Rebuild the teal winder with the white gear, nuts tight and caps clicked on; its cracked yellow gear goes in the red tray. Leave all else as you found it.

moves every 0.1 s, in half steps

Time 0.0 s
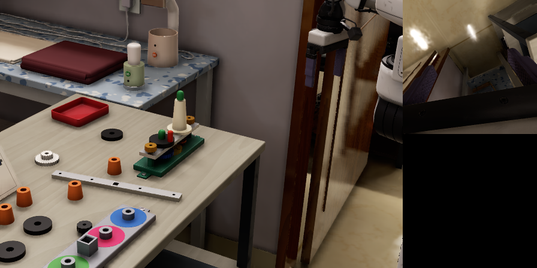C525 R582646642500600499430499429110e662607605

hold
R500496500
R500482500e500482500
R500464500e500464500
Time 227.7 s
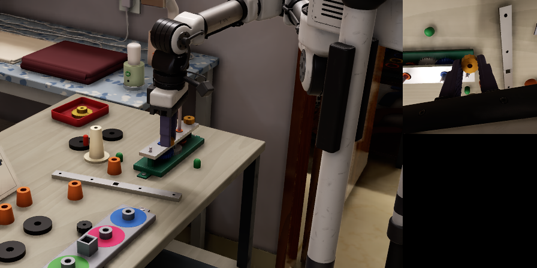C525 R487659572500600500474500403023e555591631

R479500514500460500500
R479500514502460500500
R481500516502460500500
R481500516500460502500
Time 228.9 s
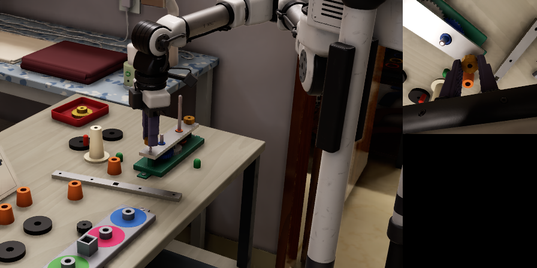C525 R478662579500600500538500408023e551595631

hold
R500504500
R502510500
R502514500
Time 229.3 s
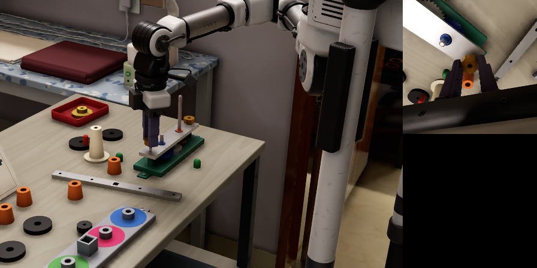C525 R478663579500600500539500408023e551595631

R500514500e500518500
R498512500e502514502
R500510500
R500506500
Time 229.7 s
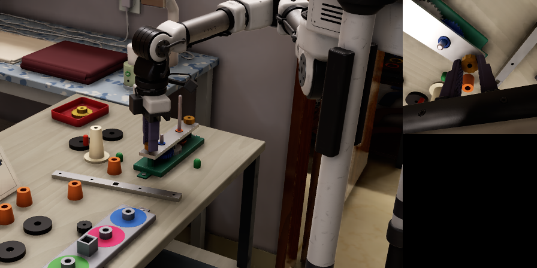C525 R478665579500600500538500408023e551597631

hold
hold
R500506500500546500500
R500506500498592500500
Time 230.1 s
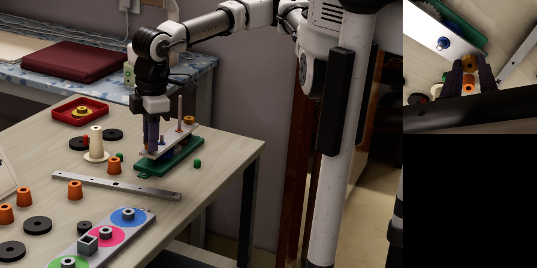C525 R478665579500600500528500404023e551597631

R500506500498612500500
R500506500498614500500
R500506500498616500500
R500504500498616500500
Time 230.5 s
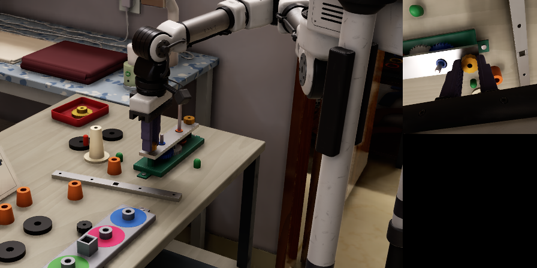C525 R478665579500600500450500413023e551596631

R500504500498616500500
R500504500498614500500e500508500
R500504500498614500500
R500504500498616502500
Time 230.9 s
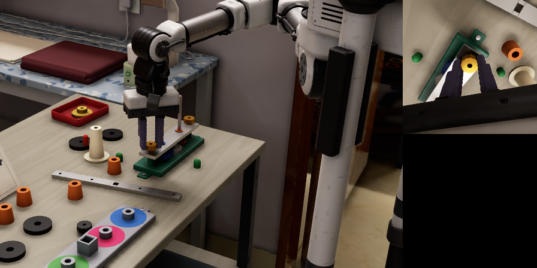C525 R478665579500600501403501477023e551596631

R500504500498616502500
R500504500498616502500
R500504500498616500500
R500504500498616500500
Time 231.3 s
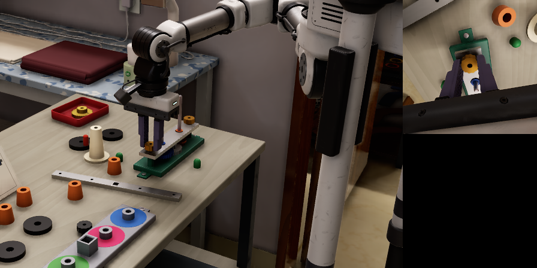C525 R478665579500600500417500556023e551595631

R500504500498614500500
R500504500498614500500
R500504500498616500500
R500504500498616500500e502502500
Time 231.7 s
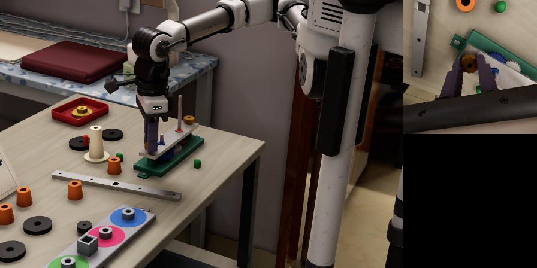C525 R478665579500600500474500596023e551594631

R498504500498616500500
R498504500498616500500
R498504500498616500500
R500504500498614500500e504502502
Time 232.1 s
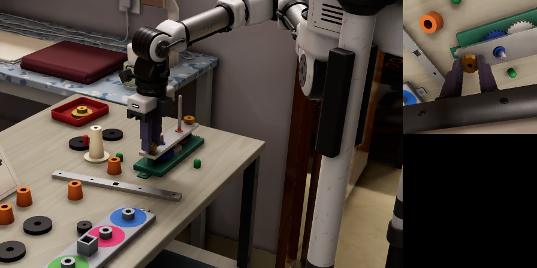C525 R478665579500600500553500585023e551593631

R500504500498614500500
R500504500498616500500
R500504500498616500500
R500504500498616500500e504502502
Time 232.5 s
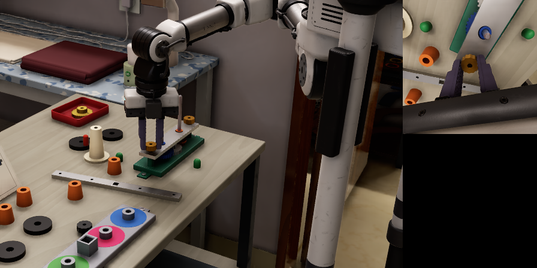C525 R478665579500600500598500519023e551593631

R500504500498616500500
R500504500498608500500
R500504500500570500500
R500504500500528500500
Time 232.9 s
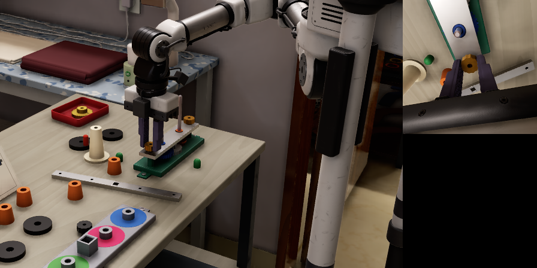C525 R478665579500600500584500446023e550592631

hold
hold
R500504500500500500511
hold
hold
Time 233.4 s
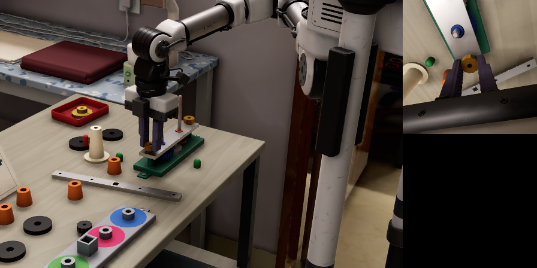C525 R478665579500600500581500441023e550592631

hold
hold
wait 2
R500502500
R500502500500478500500
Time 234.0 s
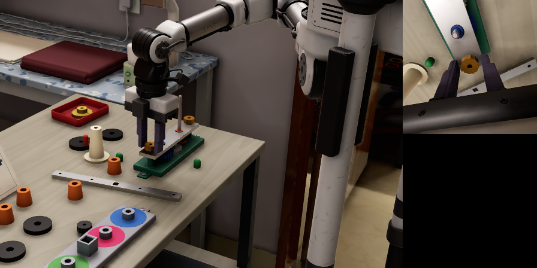C525 R478666579500600500581500441034e550592631

R500502500500436500500
R500500500500404500500
R500500500500394500500e502510502
R500500500500394502500
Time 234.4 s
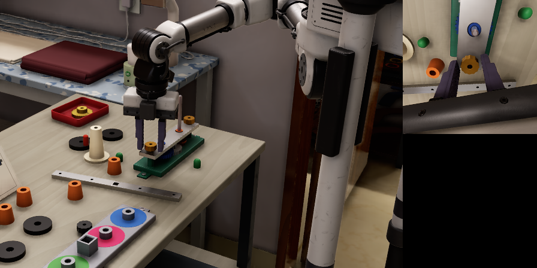C525 R478666579500600500599500486034e551593631

R500500500502392502500
R500500500502392500500
R500500500502392500500
R500500500500392500500
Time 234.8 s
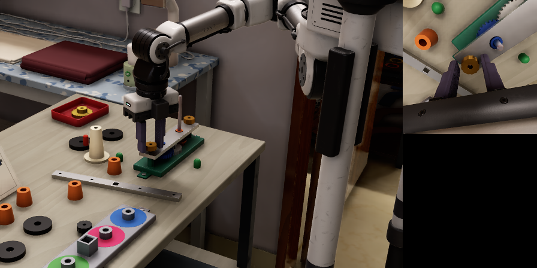C525 R478666579500600500575500567034e551594631

R500500500500392500500e502510502
R500500500500394500500
R500500500502394500500
R500500500502392502500
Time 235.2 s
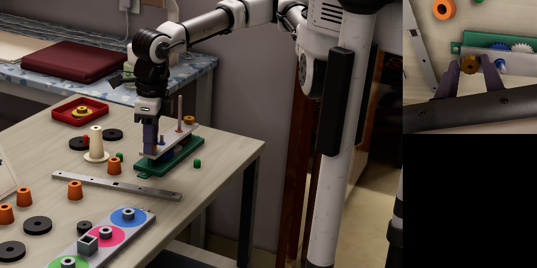C525 R478666579500600500507500600034e551595631

R500500500500392500500
R500500502500392500500
R500500500500392500500e500508500
R500500500500392502500
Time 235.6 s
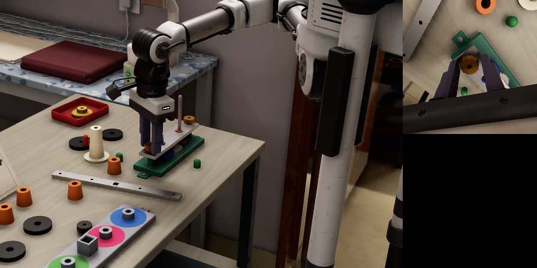C525 R478666579500600500435500576034e551595631

R500500500502392500500
R500500500502392500500
R500500500500392500500
R500500500500394500500
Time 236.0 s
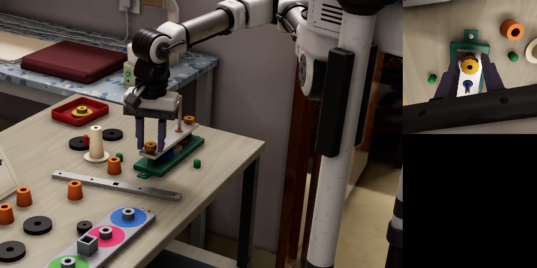C525 R478666579500600500400500508034e551596631

R500500500500394500500
R500500500502392500500e498506500
R500500500502392500500
R500500500500392500500
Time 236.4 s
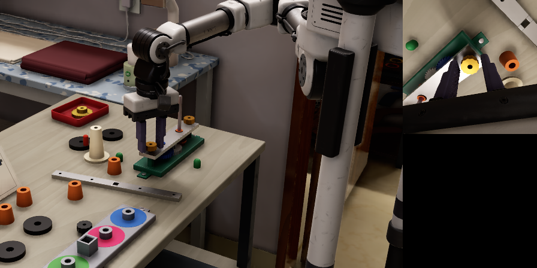C525 R478666579500600500423500437034e551597631

R500500500500392500500
R500500500500392500500
R500500500502392502500
R500500500502416502500
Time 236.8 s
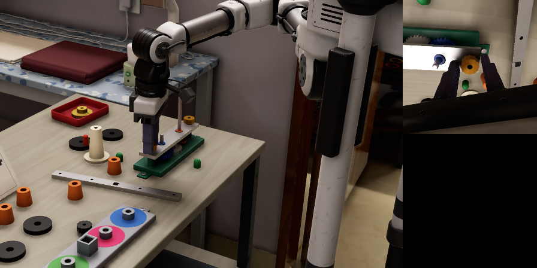C525 R478666579500600500489500401034e551597631

R500500500500458500500
hold
hold
R500500500500500500466
hold
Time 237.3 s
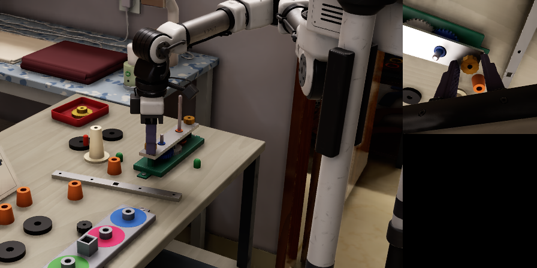C525 R478666579500600500508500400034e551597631

hold
hold
hold
hold
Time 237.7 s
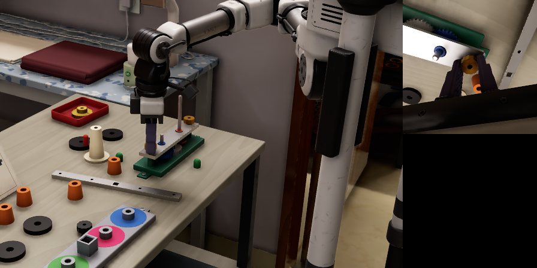C525 R478666579500600500508500400023e551597631

R500500500500524500500e502506502
R500500500500570500500
R500500500500602500500
R500500500498614500500
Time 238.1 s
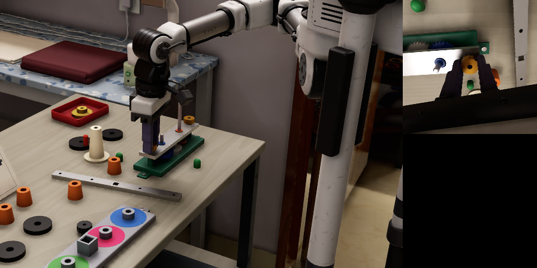C525 R478666579500600500458500409023e551597631

R500500500498616500500
R500500500498616500500
R500500500498616500500
R500500500498616500500
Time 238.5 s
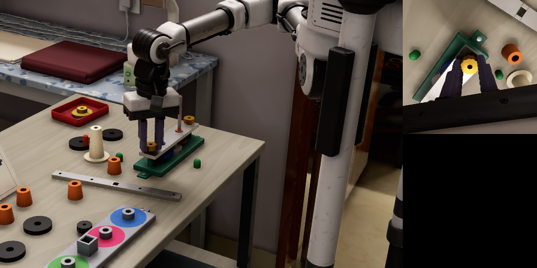C525 R478666579500600501404500471023e551596631

R500500500498616500500e500508500
R500500500498616500500
R500500500498616500500
R500500500498616502500
